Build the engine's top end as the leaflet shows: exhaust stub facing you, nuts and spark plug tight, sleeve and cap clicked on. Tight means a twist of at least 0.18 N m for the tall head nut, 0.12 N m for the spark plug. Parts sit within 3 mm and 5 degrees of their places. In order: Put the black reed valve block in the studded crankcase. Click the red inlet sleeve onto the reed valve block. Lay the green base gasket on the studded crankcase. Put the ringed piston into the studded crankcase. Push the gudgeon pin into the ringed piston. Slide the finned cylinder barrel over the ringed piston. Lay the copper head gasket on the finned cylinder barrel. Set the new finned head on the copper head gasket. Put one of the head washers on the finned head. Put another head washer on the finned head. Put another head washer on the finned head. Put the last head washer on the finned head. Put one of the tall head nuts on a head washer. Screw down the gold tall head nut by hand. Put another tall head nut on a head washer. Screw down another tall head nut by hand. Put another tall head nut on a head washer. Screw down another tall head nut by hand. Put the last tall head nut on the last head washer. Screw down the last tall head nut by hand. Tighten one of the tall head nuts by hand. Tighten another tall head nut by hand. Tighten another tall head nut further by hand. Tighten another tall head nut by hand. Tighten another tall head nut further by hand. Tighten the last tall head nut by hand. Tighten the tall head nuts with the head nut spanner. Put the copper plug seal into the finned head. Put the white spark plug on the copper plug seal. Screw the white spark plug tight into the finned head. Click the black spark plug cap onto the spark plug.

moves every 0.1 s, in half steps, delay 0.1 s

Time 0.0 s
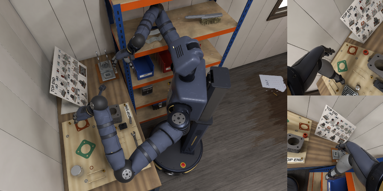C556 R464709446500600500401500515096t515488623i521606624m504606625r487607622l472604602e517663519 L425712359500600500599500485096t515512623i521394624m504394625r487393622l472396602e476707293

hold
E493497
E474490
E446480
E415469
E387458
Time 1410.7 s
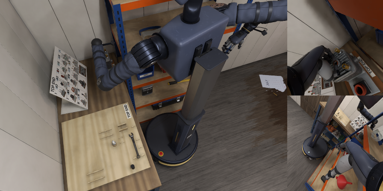C556 R648723490500600500412500453096t515488623i521606624m504606625r487607622l472604602e670623447 L415742507493600499528501404007t517470607i518439608m506456567r490459559l478460554e443700407

Lt500503500i500497500
Lt499505500i499493500m500500502r500500501l500500501
Lt500503500m500501504r500500502l500500502
Lm500501505l500500503
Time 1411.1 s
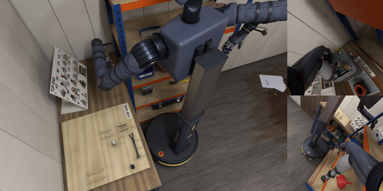C556 R648723490500600500412500453096t515488623i521606624m504606625r487607622l472604602e670623447 L415742507493600499528501404013t517473607i518435608m506456567r490459560l478460554e443700407

Lm500500504r500500502
Lm500500503r500500502
Lr500500502l501500502
Lr500500502
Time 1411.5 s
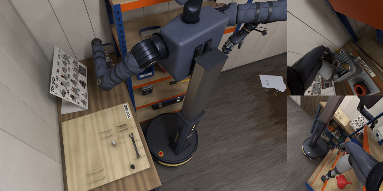C556 R648723490500600500412500453096t515488623i521606624m504606625r487607622l472604602e670623447 L415742507493600499528501404015t517475607i517432608m506457573r490459563l478460557e443700407

Lm500500501r500500502
Ll500501501
Lr500501501
Lr500501501
hold
Lr500500501
L500494500
L502482500
L500474500
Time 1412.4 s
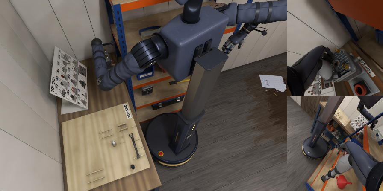C556 R648723490500600500412500453096t515488623i521606624m504606625r487607622l472604602e670623447 L415742507493600499528501404015t517475607i517432608m506457574r490460566l478461559e443699407

L500470500
L500470500
L500472498
L500482498
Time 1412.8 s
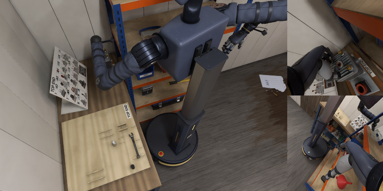C556 R648723490500600500412500453096t515488623i521606624m504606625r487607622l472604602e670623447 L415735507493600499528501404015t517475607i517432608m506457574r490460566l478461559e442698407

L500492500
hold
hold
L500500500
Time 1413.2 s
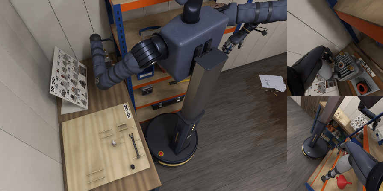C556 R648723490500600500412500453096t515488623i521606624m504606625r487607622l472604602e670623447 L415733507493600499528501404015t517475607i517432608m506457574r490460566l478461559e441697407

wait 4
L497476486500502500500
L492454467
L489464435500504500500
L488488406500506498500
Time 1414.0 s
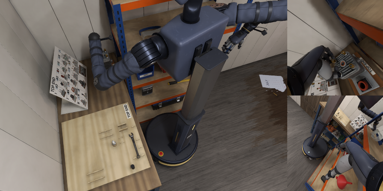C556 R648723490500600500412500453096t515488623i521606624m504606625r487607622l472604602e670623447 L414728504493600499527501404015t517475607i517432608m506457574r490460566l478461559e439696404

L491502393501508498500
L496506394501508498500
L502510395500506498500
L508512395500504498500
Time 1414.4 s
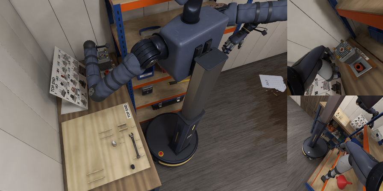C556 R648723490500600500412500453096t515488623i521606624m504606625r487607622l472604602e670623447 L413727482493600501522502402015t517475607i517432608m506457574r490460566l478461559e437691382

L513514396499504496500
L515514396499504496500
L515514406500504498500e507414414
L518514418498504499500e518440430
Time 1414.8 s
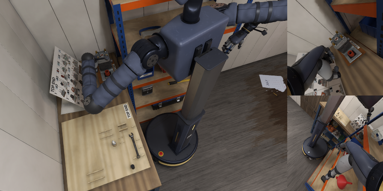C556 R648723490500600500412500453096t515488623i521606624m504606625r487607622l472604602e670623447 L415730460495600501519502402015t517475607i517432608m506457574r490460566l478461559e439678358

L520514419e548488435
L524516410499502496500e574510429
L526518399e585506427
L526518393e599514433
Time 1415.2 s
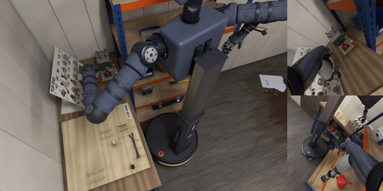C556 R648723490500600500412500453096t515488623i521606624m504606625r487607622l472604602e670623447 L420732441496600501517502401015t517475607i517432608m506457574r490460566l478461559e449671342

L528518393e621536445
L529518397498502499500e633552463
L532520398497502497500e635554481
L532522400e630550494
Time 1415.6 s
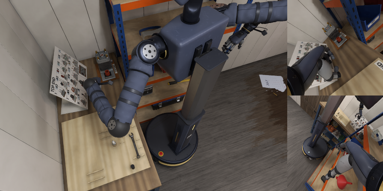C556 R648723490500600500412500453096t515488623i521606624m504606625r487607622l472604602e670623447 L426735419496600501516502401015t517475607i517432608m506457574r490460566l478461559e475678331

L532522400e625546508
L532522398e616544522
L532524400499500496500e602544532
L532526402e583534532
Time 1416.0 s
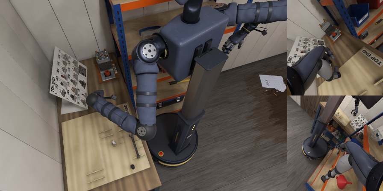C556 R648723490500600500412500453096t515488623i521606624m504606625r487607622l472604602e670623447 L432739397497600501516501401015t517475607i517432608m506457574r490460566l478461559e502687332

L532528402499500496500e569526531
L532528402e554510520
L531530404499500496500
L529530403
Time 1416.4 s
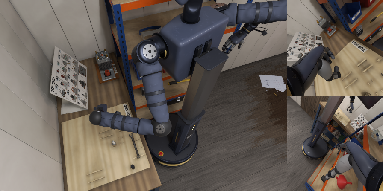C556 R648723490500600500412500453096t515488623i521606624m504606625r487607622l472604602e670623447 L439744375498600501516501401015t517475607i517432608m506457574r490460566l478461559e518692338

L526530408500498498500
L522530419
L517528432
L513528450
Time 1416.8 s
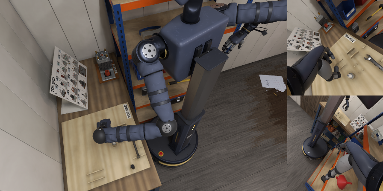C556 R648723490500600500412500453096t515488623i521606624m504606625r487607622l472604602e670623447 L445750355499600501517501402015t517475607i517432608m506457574r490460566l478461559e522689336

L509524467
L503512485
hold
L500500500
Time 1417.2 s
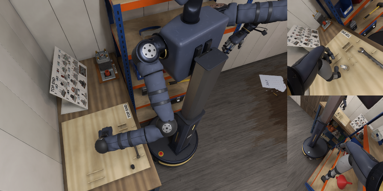C556 R648723490500600500412500453096t515488623i521606624m504606625r487607622l472604602e670623447 L447755347499600501517501402015t517475607i517432608m506457574r490460566l478461559e522688336

hold
Li500499501
Lt500505507i498493509
Lt501518516i497479516
Lt499530516i499472514
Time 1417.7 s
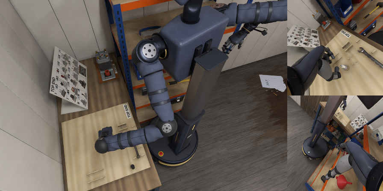C556 R648723490500600500412500453096t515488623i521606624m504606625r487607622l472604602e670623447 L447755347499600500517500402021t517478612i516426615m506457574r490460566l478461559e522688336

Lt500530508i500474505
Lt498518500i501485499
Lt498508498
hold
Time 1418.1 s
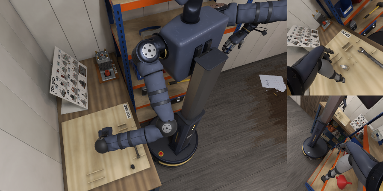C556 R648723490500600500412500453096t515488623i521606624m504606625r487607622l472604602e670623447 L447755347499600500517500402069t517510624i515395624m506457574r490460566l478461559e522688336

hold
Lt500501500
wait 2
Lt500488502i500508502
Li500511502
Lt500488501i500512501
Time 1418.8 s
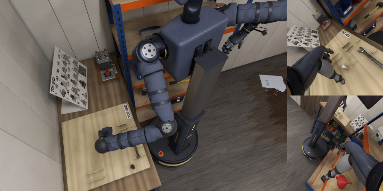C556 R648723490500600500412500453096t515488623i521606624m504606625r487607622l472604602e670623447 L447755347499600500517500402067t515509624i515397625m506457574r490460566l478461559e522688336

Lt500490500i500511500
Lt500491499i500510499
Lt500491500i500510500
Lt500490500i500512500
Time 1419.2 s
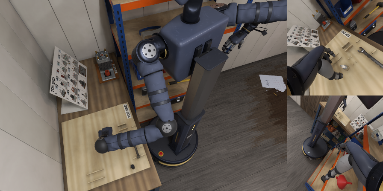C556 R648723490500600500412500453096t515488623i521606624m504606625r487607622l472604602e670623447 L447755347499600500517500402044t515494625i515413626m506457574r490460566l478461559e522688336

Lt500489500i500512500
Lt500491500i500511500
Lt500491500i500505500
Lt500496499i500507499
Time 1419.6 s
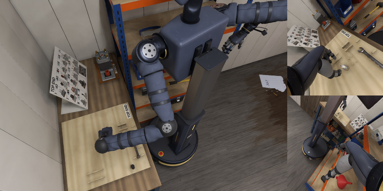C556 R648723490500600500412500453096t515488623i521606624m504606625r487607622l472604602e670623447 L447755347499600500517500402024t515482625i515428626m506457574r490460566l478461559e522688336

Lt502476493i503526491m500500498r500500498l501500498
Lt500495499i500506499m500499500r500500499l501500500
Lt499504501i499491502r500500501
L500504500m500500501r500500501
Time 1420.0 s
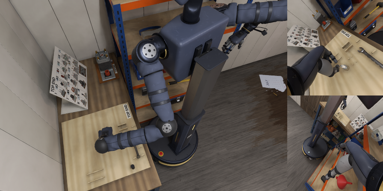C556 R648723490500600500412500453096t515488623i521606624m504606625r487607622l472604602e670623447 L447755347499600500517500402000t516466622i517445621m506457573r490460565l479461558e522688336

L500514498500500498500
L500520498
L500520498
L501522498
